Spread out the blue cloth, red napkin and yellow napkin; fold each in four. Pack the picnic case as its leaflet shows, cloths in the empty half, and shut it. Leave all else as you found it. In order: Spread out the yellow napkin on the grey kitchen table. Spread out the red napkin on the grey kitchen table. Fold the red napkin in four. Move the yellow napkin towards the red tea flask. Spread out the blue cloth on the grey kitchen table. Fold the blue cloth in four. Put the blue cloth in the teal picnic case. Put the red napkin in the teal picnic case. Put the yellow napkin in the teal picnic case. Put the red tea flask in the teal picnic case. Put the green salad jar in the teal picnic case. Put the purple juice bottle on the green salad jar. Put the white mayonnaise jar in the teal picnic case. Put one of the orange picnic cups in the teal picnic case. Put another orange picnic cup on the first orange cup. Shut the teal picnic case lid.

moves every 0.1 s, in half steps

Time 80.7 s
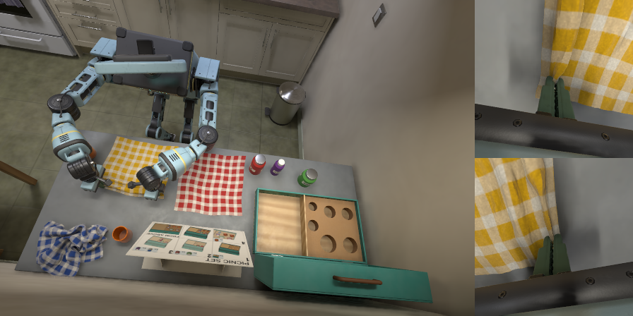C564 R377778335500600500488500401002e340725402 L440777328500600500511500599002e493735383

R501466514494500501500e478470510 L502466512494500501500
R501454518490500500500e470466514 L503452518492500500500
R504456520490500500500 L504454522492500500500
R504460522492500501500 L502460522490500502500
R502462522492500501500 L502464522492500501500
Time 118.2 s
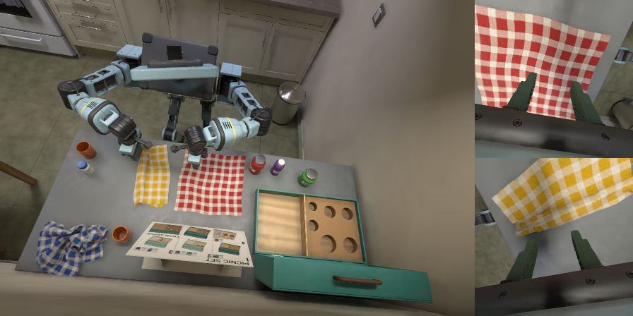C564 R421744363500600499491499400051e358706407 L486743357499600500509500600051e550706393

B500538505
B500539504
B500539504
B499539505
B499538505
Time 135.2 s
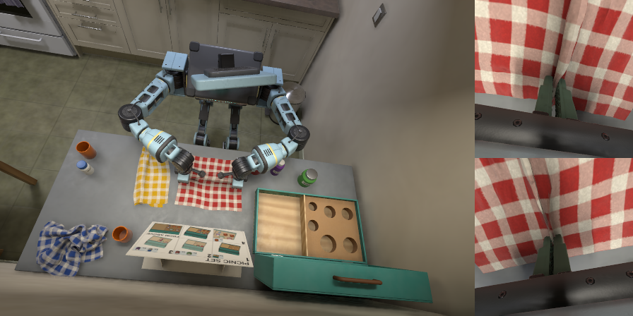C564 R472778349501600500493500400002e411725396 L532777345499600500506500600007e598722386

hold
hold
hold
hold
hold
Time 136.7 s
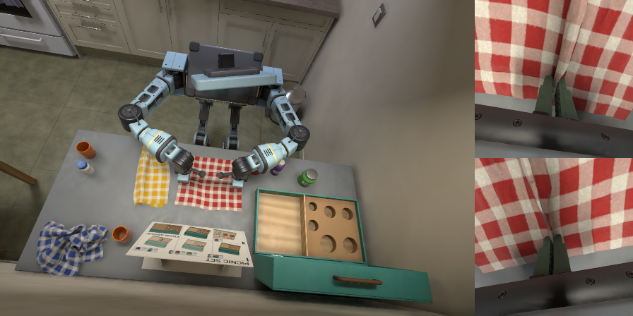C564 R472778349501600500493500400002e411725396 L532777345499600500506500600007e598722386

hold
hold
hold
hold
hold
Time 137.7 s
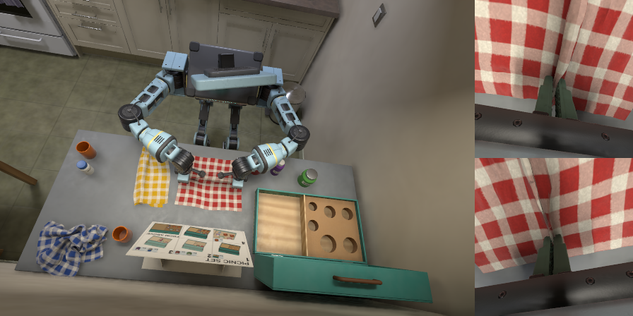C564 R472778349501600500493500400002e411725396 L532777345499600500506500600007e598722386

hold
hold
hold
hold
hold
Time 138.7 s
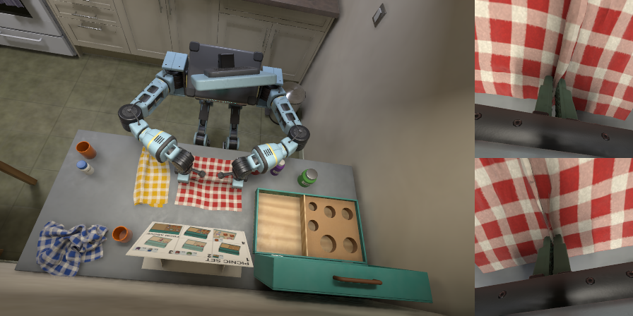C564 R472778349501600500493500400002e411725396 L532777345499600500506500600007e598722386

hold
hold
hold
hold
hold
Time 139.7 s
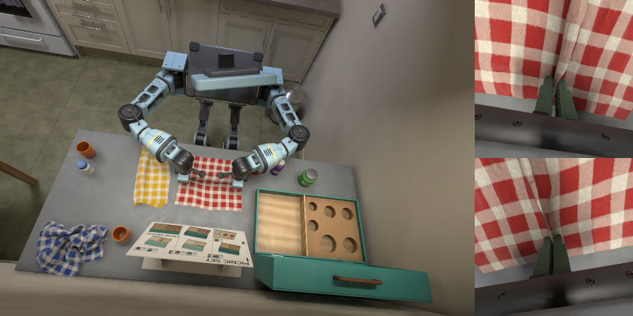C564 R472778349501600500493500400002e411725396 L532777345499600500506500600007e598722386

hold
hold
hold
hold
hold
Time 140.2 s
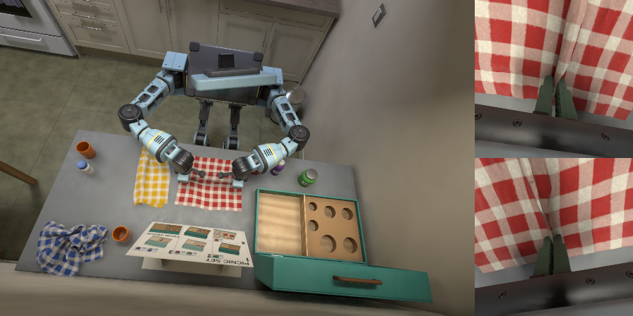C564 R472778349501600500493500400002e411725396 L532777345499600500506500600007e598722386

hold
R500494500 L502496500
R500480500 L502482500
R500458500e501472504 L500462500
R500442500 L500442500500500500495
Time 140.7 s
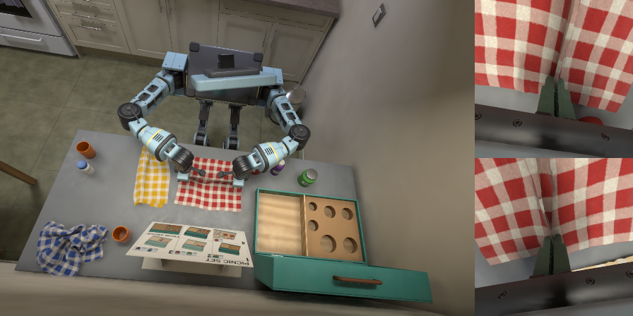C564 R472772349500600500493500400002e411722397 L533771345500600500506500600003e598720386

R500432500 L500432500
R500432500 L500432498
R500432500 L500434498
R500432500 L500432498
R500432500 L500432500500500498500e487458509
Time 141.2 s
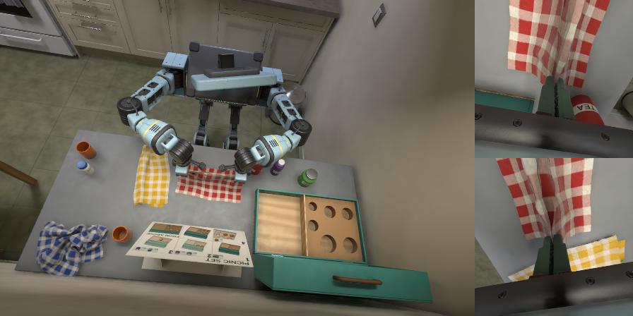C564 R472754349500600500493500400002e413713397 L533753345500600500507500600002e596712387

R500432500 L500432500e487462509
R500432500 L500432500e487466509
R500436500 L500436500
R500452500 L500450498
R500468500 L500468498
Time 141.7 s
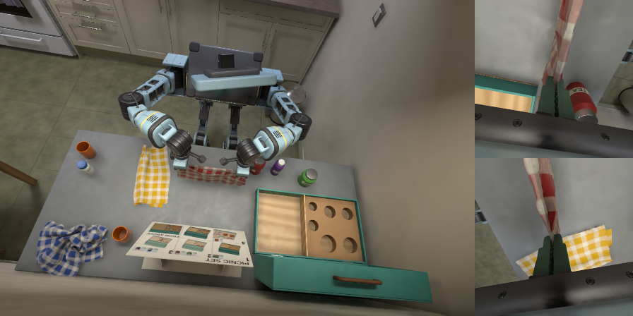C564 R472738350500600500493500400002e417706398 L533737345500600500507500600002e592703389

R500486500 L500486500
hold
R500500500
hold
hold
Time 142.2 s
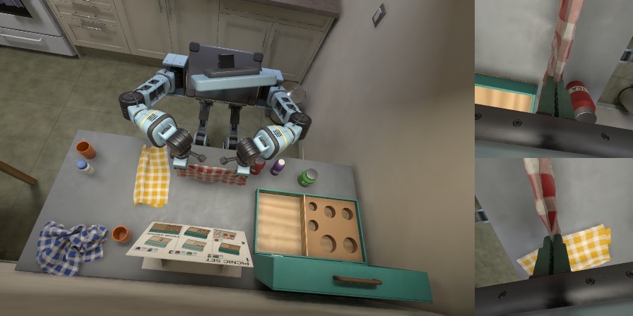C564 R472737350500600500493500400002e417705398 L533736345500600500507500600002e592703390

hold
hold
hold
hold
hold
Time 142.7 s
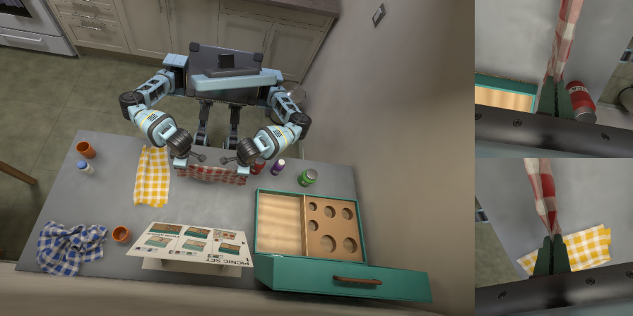C564 R472737350500600500493500400002e417705398 L533736345500600500507500600002e592703390

R501500496498498500500 L502500500498498500500
R503500493498496500500 L504500499
R508500486496494501500 L506500501496494501500
R509500482494492499500 L508500500494490501500
R513500473492488500500 L513500502494486499500
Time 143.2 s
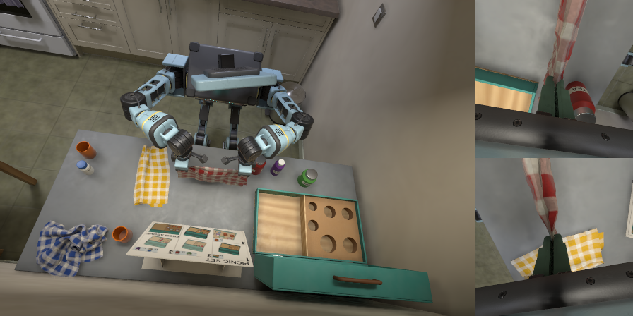C564 R474737346500600497498497400002e419705398 L534736345500600497501503600002e594702390

R516500466492484500500 L514500501492484500500
R521502461490478500500 L517500503487480498500
R524502455486476499500 L521500502487478498500
R530500452486476499500 L521500502487476498500
R531500449485474497500 L521500502486474499500
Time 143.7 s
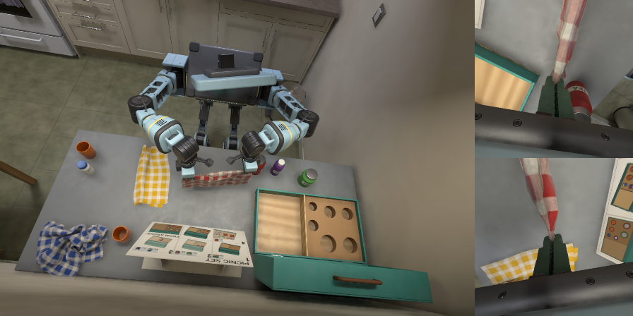C564 R480737335503599486519486403002e426705395 L539736346503599486481514597002e600701393

R531500449485474497500 L519500503485474497500
R531500449485474497500 L519498503487474496500
R535500451485474495500 L517500503487474494500
R535500451485474495500 L516500501487474494500
R535500451487474494500 L514500499486474492500
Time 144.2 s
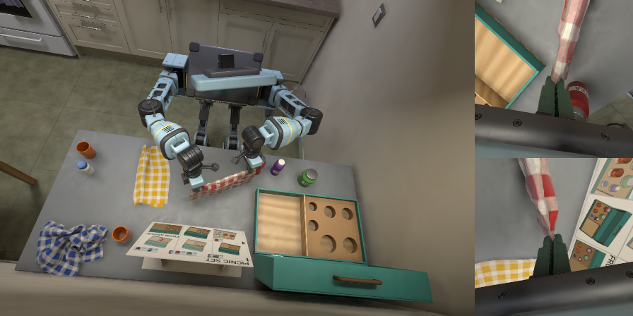C564 R489737321512596475541473413002e436707393 L544736346512596475459528587002e604699395

R538502452486474492500 L514500499486474492500
R538502454486474492500 L512500500486474492500e495482507
R537502456486474492500 L510500500488474492500
R532506463488476492500 L505506503488476492500
R521514474488480492500 L500516508490478492500
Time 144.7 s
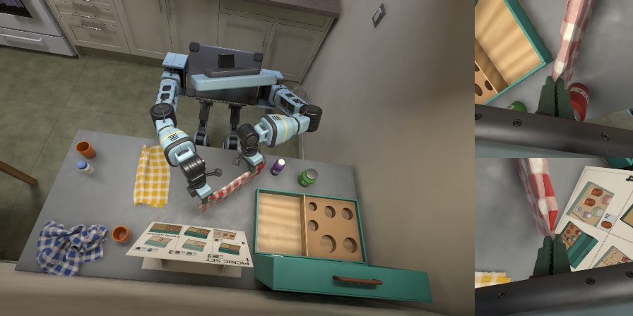C564 R499738310525592469557460428002e448710391 L546737347525591468443540572002e602696396

R508522490493488495500 L492524514
R494530503498494498500 L485530519498496498500
R487538515 L482538524
R480542522498500498500 L479542526
R475544527 L475544529500500498500
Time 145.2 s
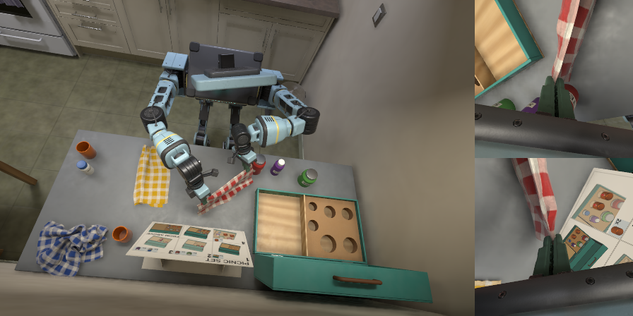C564 R496747313528590467559457432002e437716390 L542746352528590467441543568002e600698395

R473542530497500496500 L475542529497500496500
R475542529497500496500e433518511 L475540529497500496500
R473540530497500496500 L475540529497500496500
R473540530495500497500 L475540529495500497500
R473542530495500497500 L475540531495500497500e476504490
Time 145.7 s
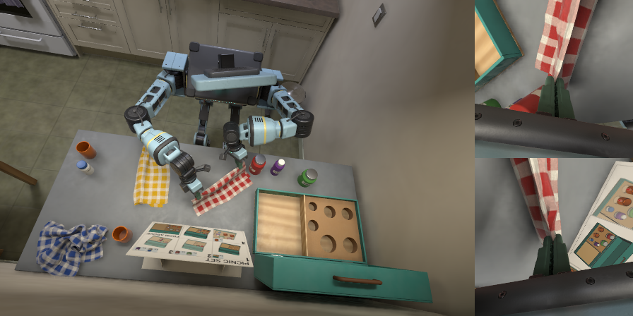C564 R489758321531588464557452433002e419722393 L535757360531588464442547567002e595701391

R473538532497500496500 L473538532497500496500e470504489
R473536532497500496500 L473536532497500496500e463506489
R471536532497500496500 L472536534497500496500
R471536532497500496500 L472534534497500496500
R471534532497500496500 L472532534497500496500
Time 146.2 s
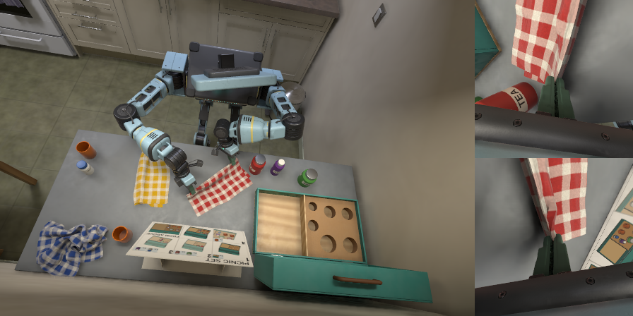C564 R482768330534586461556449435002e405728399 L528767369534586461444551565002e585702388

R473530530496500499500 L473530532498500498500
R475528527496500499500 L477528527498500498500
R478524523498500498500 L480524524498500498500
R483520517500500498500 L485520519498500498500
R488514514500500498500 L488514514
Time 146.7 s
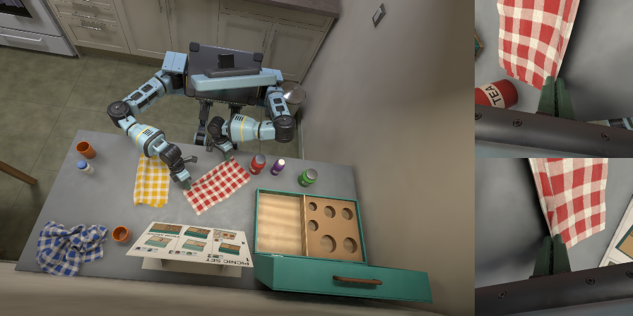C564 R476774336535584459555446436002e396732405 L522773375535584459445554564002e577705386

R492508510498500498500 L494510509500500498500
R495506505 L495506507
hold
hold
hold
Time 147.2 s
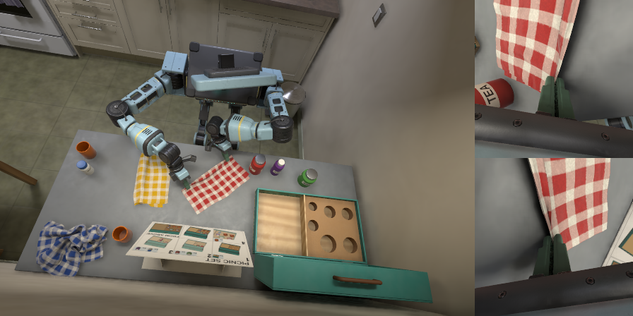C564 R475775337536584459554445436002e394733406 L521774376535584459445554564002e574706386

hold
hold
hold
hold
hold
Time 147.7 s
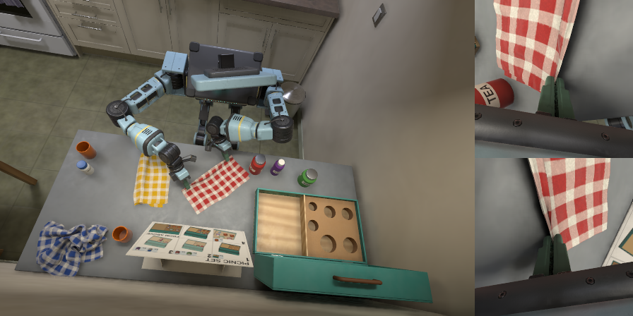C564 R476775337536584459554445436002e394733406 L521774376535584459445554564002e575706386

hold
hold
hold
hold
hold
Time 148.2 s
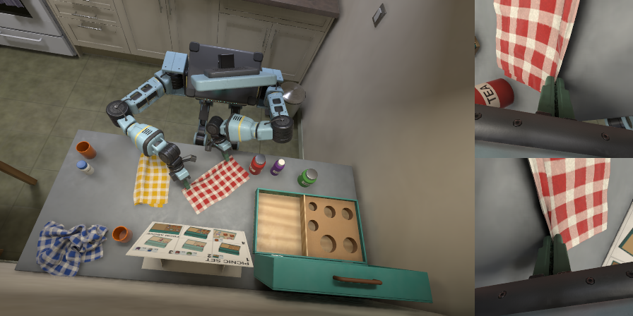C564 R476775337536584459554445436002e394733406 L521774376535584459445554564002e575706386

hold
hold
hold
hold
hold
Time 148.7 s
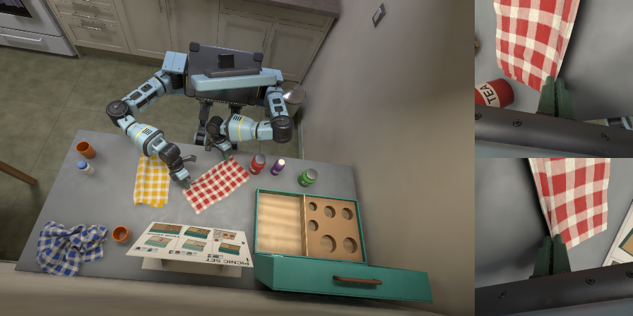C564 R476775337536584459554445436002e394733406 L521774376535584459445554564002e575706386

hold
hold
hold
hold
R498500500500500500513 L500500502500500500513
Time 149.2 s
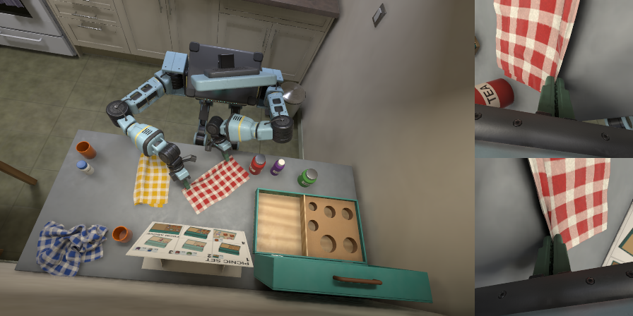C564 R476775337536584459554445436002e394733406 L521774376535584459445554564003e575706386

R496498503500500500523 L497498505500500500523
R493496507 L493494507
R492492512500500500512 L492492510500500500509
R488488514503500504500 L488488512502498502500
R487482517507500505508 L487482515505500505508
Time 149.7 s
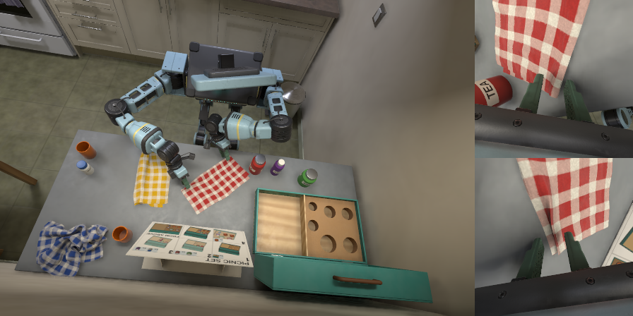C564 R473773340534585460555447436038e393732408 L519772379535585460445553564038e573705386

R485470519510500508500 L483472517510500508500
R483460519512500512506 L483462517512500512506
R487450517517500515500 L487452515517500515500
R492446510521500516506e531450482 L492446510519500517506e538482509
R497442505522500518500 L497442505522498518500
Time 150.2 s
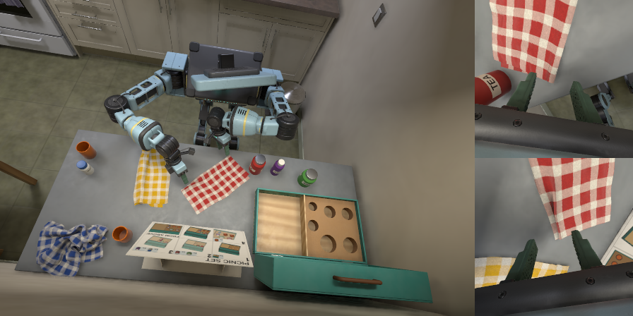C564 R470761343523593473561464429052e396723406 L516760383523593473439536571052e578702388

R498444502522500518503 L498444500522498518503
R500456500519500517500 L500456498517500517500
R502472500515500513500 L500472498515500513500
R500486500 L500486500
R500496500502500502500 L500496500502500502500
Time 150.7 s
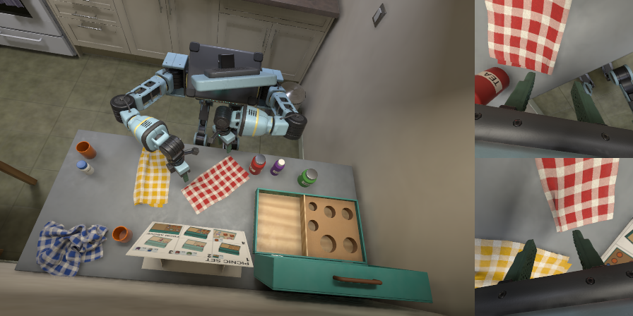C564 R470753344513598485564481425055e405715401 L516752383512598486436519574055e586702389

R498500500
hold
hold
hold
R502500500500502500500 L501500496500502500500
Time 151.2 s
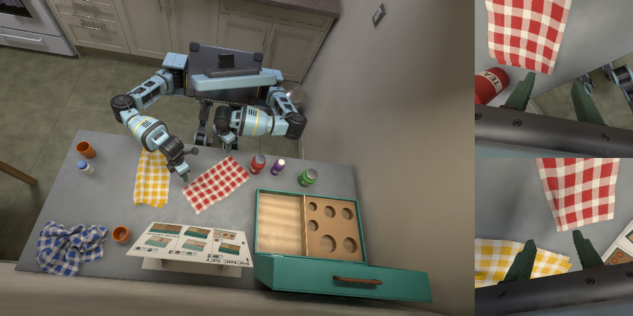C564 R470753344513598485564481425055e405715401 L516752383512598485436519574055e586702389

R504500499502504500500 L502500491500506502500
R506500501504510497500 L507502482503510504500
R509500502506516497500 L511502473503516506500
R513500504507520497500 L517502462503522507500
R517500505509524494500 L522500453502526510500
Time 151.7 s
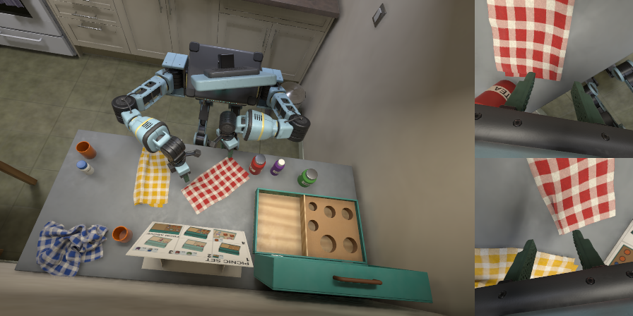C564 R472753344513598489553483417055e407715400 L519752376506599487447514583055e591705388

R519500505509528494500 L523500447504528511500
R519500505509530494500 L522500445504530511500
R519500505511532492500 L524502443504532511500
R519500505511532492500 L524500443504532511500
R519502505511532494500 L524500445504532511500
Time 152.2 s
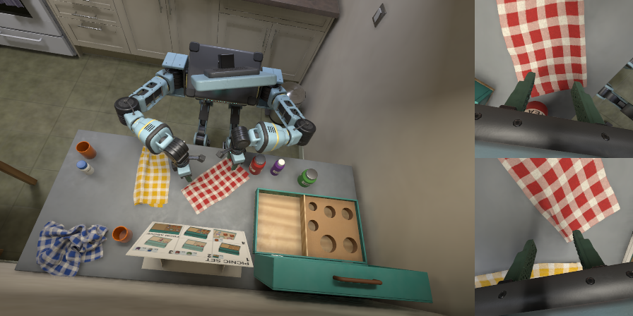C564 R477753345517598494526489404055e410715398 L525752361492599491471506596055e601713389

R519500505511530494500 L524500445502532512500
R519500505511530492500 L526502444502532512500
R519500505509532492500e510496498 L524502447504534511500e508514500
R519504505509532494500e509494496 L519502450504534511500
R522504508509530494500e504498499 L512504455504532511500
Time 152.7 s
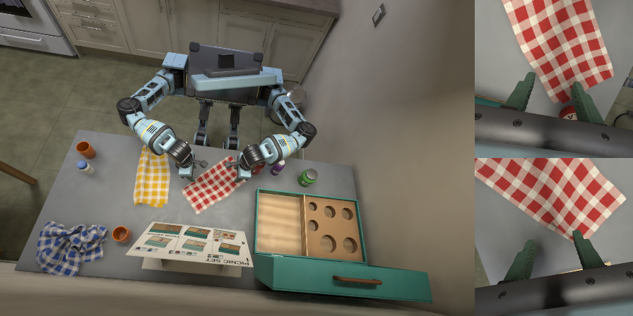C564 R482753347522598497496498400055e412714397 L531752347479598500501501600055e604718389

R522506508504530491500e500502498 L503508463504532511500
R522508508498532490500 L496508470504532511500
R524512508496532491500 L486510480504534509500
R524514510496532491500 L479512486504534509500
R524514510494532491500 L475514488504532509500
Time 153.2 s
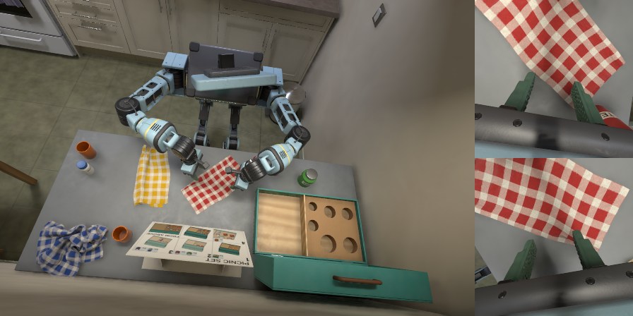C564 R489756349528595488467498406055e410715398 L528755340472595512531498595055e598723386

R524514510494532491500 L475516488503532507500
R524514510496532491500 L475516488503534507500
R524514510497532493500 L475516488504532509500
R525514512495532493500 L476514490504532509500
R525512512494532491500e498492502 L476514490504532509500
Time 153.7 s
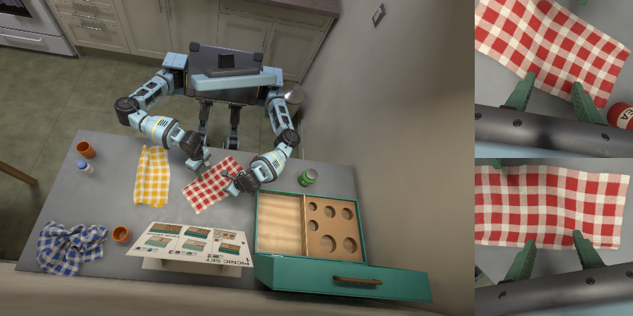C564 R496760352530592475441498419055e409716399 L521759337470592524559498581055e587726383

R520512510496530491500e500490502 L478514490505532507500
R520510508497528493500 L480512490503528507500
R518510507497524494500 L482510491503524507500
R513508506497518494500 L486508492503518506500
R507506505497512496500 L491506496500512502500
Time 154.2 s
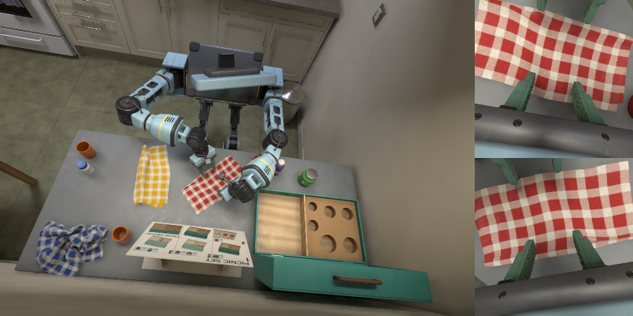C564 R500763354529589466425500434055e411714398 L517762335471589535575499566055e572727382

R505504503500508498500 L495502497500508502500
hold
L500500500
hold
hold
